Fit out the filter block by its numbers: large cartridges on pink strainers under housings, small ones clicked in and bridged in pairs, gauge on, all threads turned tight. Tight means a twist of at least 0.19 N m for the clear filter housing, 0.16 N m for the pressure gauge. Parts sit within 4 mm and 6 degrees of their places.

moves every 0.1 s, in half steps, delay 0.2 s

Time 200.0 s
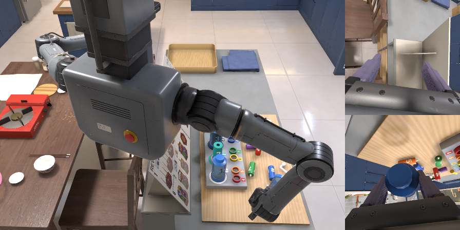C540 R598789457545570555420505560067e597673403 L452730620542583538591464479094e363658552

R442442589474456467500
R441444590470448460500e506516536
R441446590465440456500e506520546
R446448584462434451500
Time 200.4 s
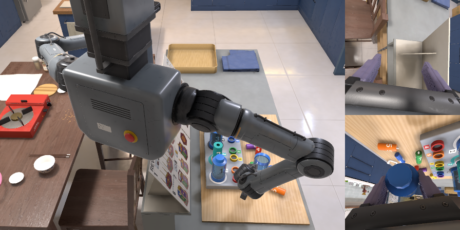C540 R585777476544571555411529535067e598673406 L452730620542583538591464479094e363658553

R449452577461432449500
R452458570462432448500
R456460566462432448500
R460462561461430446500e502506560
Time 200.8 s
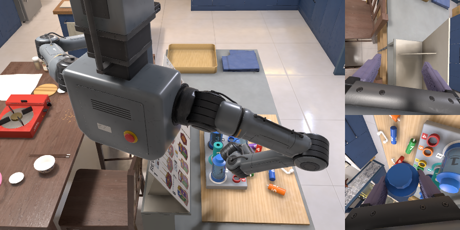C540 R573765495543571556424562480067e599677416 L452730620542583538591464479094e363658553

R464464559461430446500e505496563
R466468555464432447500
R467470549464432447500
R468470546464432447500
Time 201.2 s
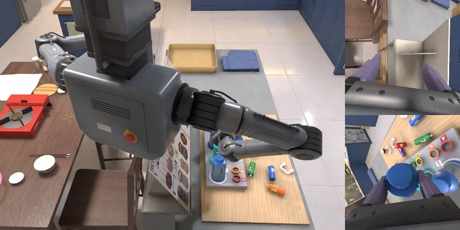C540 R564757508541571557476569432067e599679428 L452730620542583538591464479094e363658553

R468470546464432447500
R468474546462432448500
R470484545465434449500
R474508540468440454500
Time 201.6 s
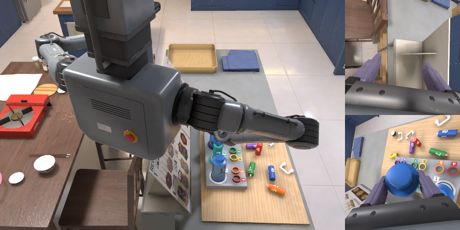C540 R557750519540570559540544420067e599679436 L452730620542583538591464479094e363658553

R477526543476452463500e488514548
R483544522486470478500e498490556
R495542510495486492500e503478550
R500528500498496497500e502488525
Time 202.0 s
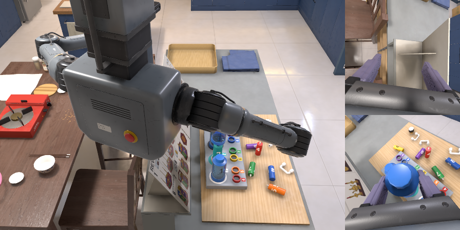C540 R550752528538571559580505441067e595687439 L452730620542583538591464479094e363658553

Re500498507
Re501500497
Re502498499
Re502498499
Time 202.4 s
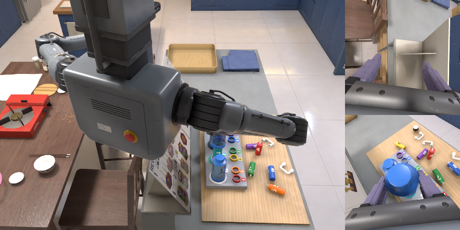C540 R549758529538571559584500446067e595685446 L452730620542583538591464479094e363658553

Re501500497
Re500500500
Re500498500
Re500498500
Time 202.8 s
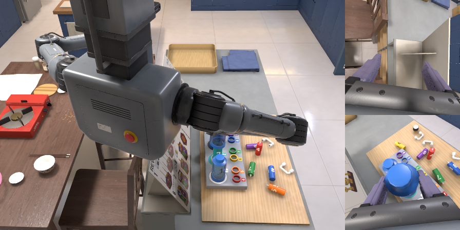C540 R549758529538571559584500446067e595685446 L452730620542583538591464479094e363658553

R500504500
R500520500
R501540502
R501558502
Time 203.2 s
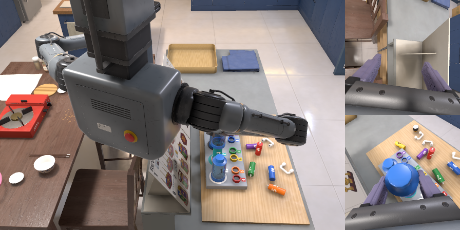C540 R550758529538571559584500446067e595684446 L452730620542583538591464479094e363658553

R500568500502500499500
R499572498
R500570500
R499558498
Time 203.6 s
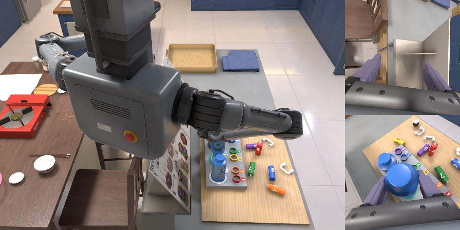C540 R550770530538570560584500446067e593684455 L452730620542583538591464479094e363658553

R499544498
R502530499
R500518500500502500500
R502508499500514500500
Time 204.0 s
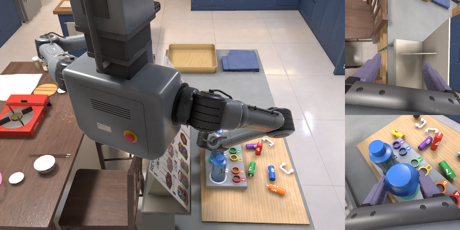C540 R550783530539570560584500446067e588689460 L452730620542583538591464479094e363658553

R502502499500526500500
R501498502500530500500
R501500502500532500500
R501500502500532500500
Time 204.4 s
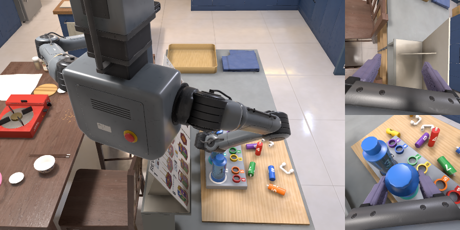C540 R550786529544570556578500438067e585693460 L452730620542583538591464479094e363658553

R501502502500528500500
R501502502500518500500
hold
hold
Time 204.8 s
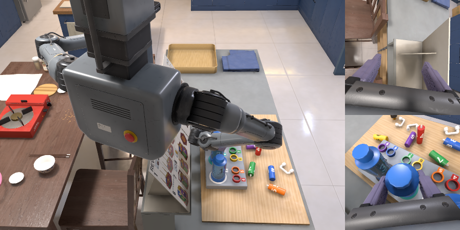C540 R550786529556570544562500421067e580701458 L452730620542583538591464479094e363658553

R499502503500498500511
hold
hold
R501502502500500500500
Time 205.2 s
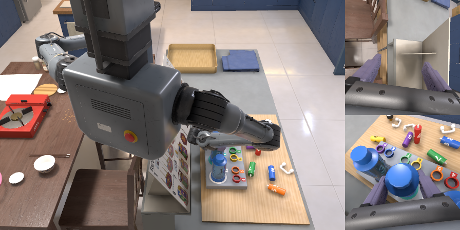C540 R550786529557570542559500419068e579702457 L452730620542583538591464479094e363658553

R500500500
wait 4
R499500498
hold
hold
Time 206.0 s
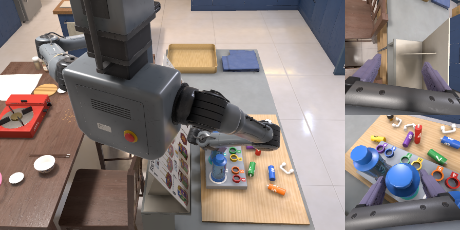C540 R550786529557570542559500420078e579702457 L452730620542583538591464479094e363658553

hold
R494478494
R486456490
R479434485
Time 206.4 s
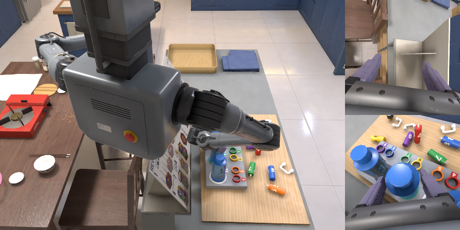C540 R550786529557570542559500420078e579702457 L452730620542583538591464479094e363658553

R477418482
R484406486
R497404495
R505410504
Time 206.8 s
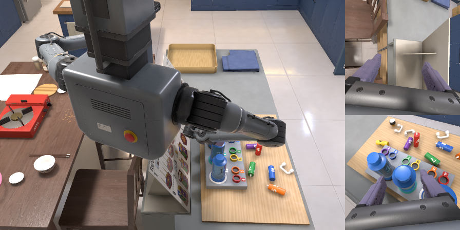C540 R545770526557570543560500420078e583698457 L452730620542583538591464479094e363658552

R510422508
R510440508e511492491
R506456506e508492497
R505476504
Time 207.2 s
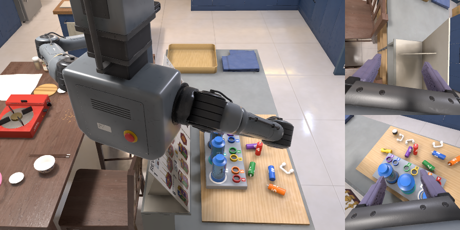C540 R546751526557570542560500420078e587695453 L452730620542583538591464479094e363658552

hold
hold
hold
hold
R499498506500496500500
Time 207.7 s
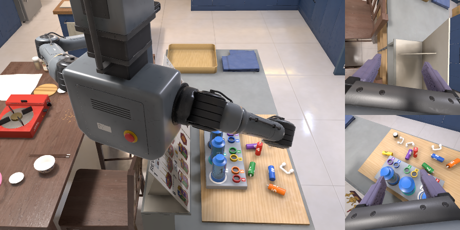C540 R547747527557570542559500420078e588694452 L452730620542583538591464479094e363658552

R495494518501490497500
R490490532503480493500
R483484551504468491500
R477478564503456486500
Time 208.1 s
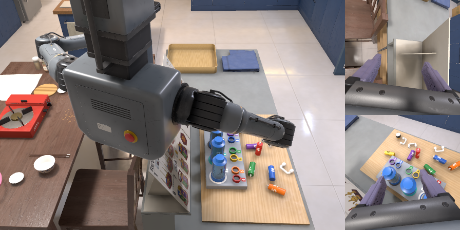C540 R546746529556569546564499423078e588693453 L452730620542583538591464479094e363658553

R467476571503446482500
R456474576502436480500
R447476574498430478500
R445480566495424473500
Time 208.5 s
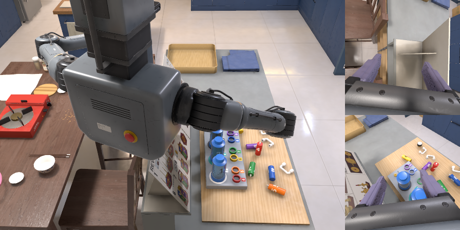C540 R540742544544562565586492450078e589688459 L452730620542583538591464479094e363658553

R442486554490420469500e509448532
R445494537483418466500e509442532
R455502519478418465500e508434531
R469510500475420464500e505430527
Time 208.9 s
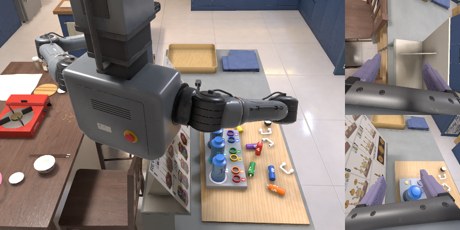C540 R528738557514560579595470506078e591677466 L452730620542583538591464479094e363658552

R489514483469426463500e504430526
R510516468463432464500e502430522
R530512455460438466500e500424519
R547504447457446470500e500426514
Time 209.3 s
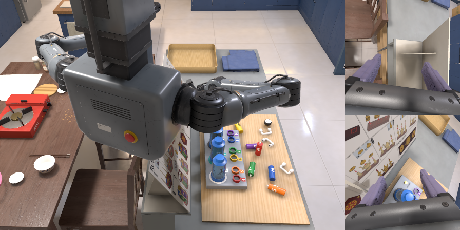C540 R523740556490575565563454563078e592663472 L452730620542583538591464479094e363658553

R557494440457456473500e496432512
R561484440458464475500e494434509
R561476440461472480500e491444508
R557470445463480483500e493450504
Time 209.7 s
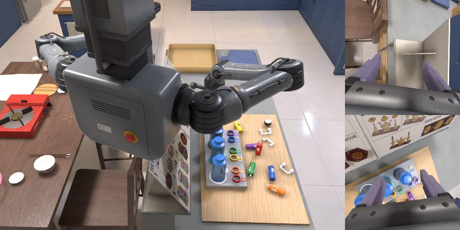C540 R534740544489594534523469592078e592647475 L452730620542583538591464479094e363658552

R551470449468486487500e492456503
R539472461475490490500
R528476470480494494500
R516484480488496496500
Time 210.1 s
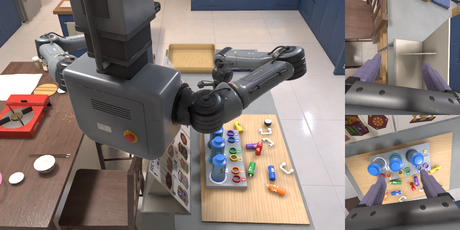C540 R546734532498600508507492599078e591636476 L452730620542583538591464479094e363658552

R508494490494498499500
R502500496497500499500
hold
hold
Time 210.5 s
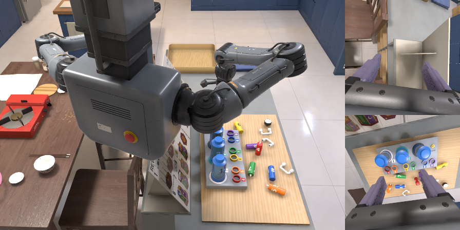C540 R549731528500600500504500600078e591632475 L452730620542583538591464479094e363658552

R498528501500496500500
R499562503500490500478
R500594500500482500500
R500610500500476500500e488554526
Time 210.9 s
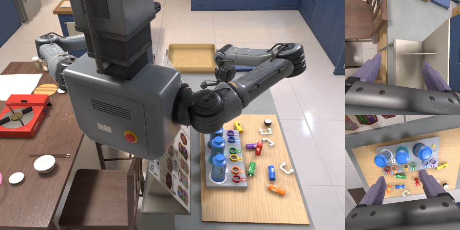C540 R549735529500600499502500600078e590634476 L452730620542583538591464479094e363658552

R500614500503474501500e487554525
R501606502503476501500e487556520 Le500502500
R500584500502484499500
R499558498500492500500
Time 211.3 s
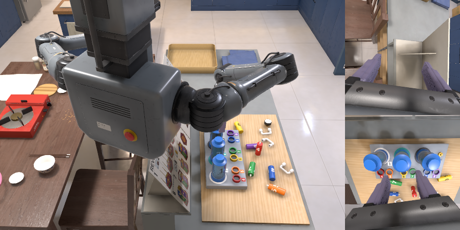C540 R549758529500600500484500599056e588645482 L452730620542583538591464479094e363657553

R501526502
R501510502
R500500500
hold
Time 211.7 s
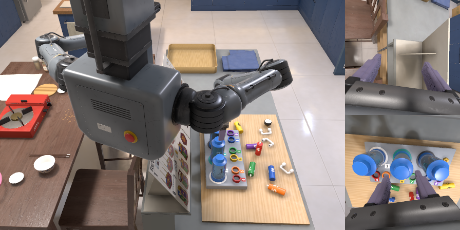C540 R549769529500600500479500598056e585653484 L452730620542583538591464479094e363658552

R500502500
R498520497502498499500
R497540495
R497546495
R502538499500500500479
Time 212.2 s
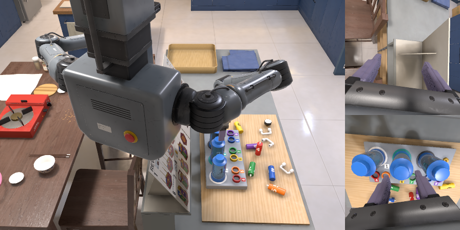C540 R549771529500600500478500598056e585654484 L452730620542583538591464479094e363658553

R500522500
R500508500
hold
hold
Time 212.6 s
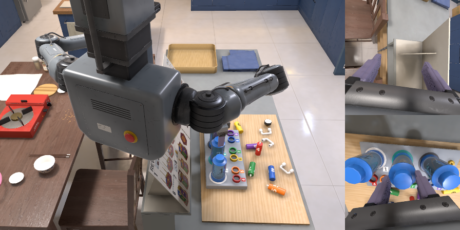C540 R549779528500600500478500598056e584659486 L452730620542583538591464479094e363658553

hold
hold
R500500500501500502494
hold
hold
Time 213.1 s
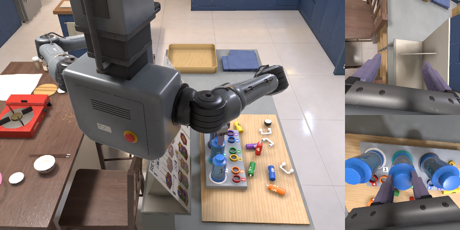C540 R549779528500600500478500598040e583660486 L452730620542583538591464479094e363658553

R500500500500532500500
R500502500500566500500
R500502500500588500500
R500502500501598502500
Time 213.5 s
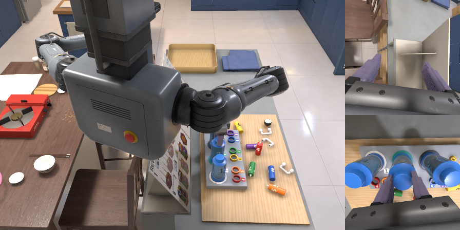C540 R549779528500600500495500600040e584660485 L452730620542583538591464479094e363658553

R499502498501604502500
R499502498501604502500
R499502498500604500500
R499502498500604500500e503520486
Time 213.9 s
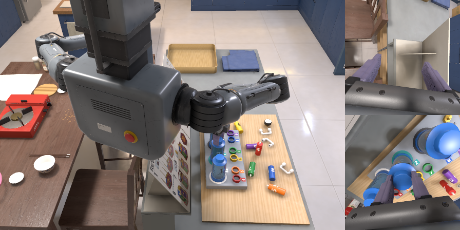C540 R549779528500600501564500577040e586666481 L452730620542583538591464479094e363658552

R499502498500604500500
R498502497501604502500
R498502497501604502500
R498502497499602503500
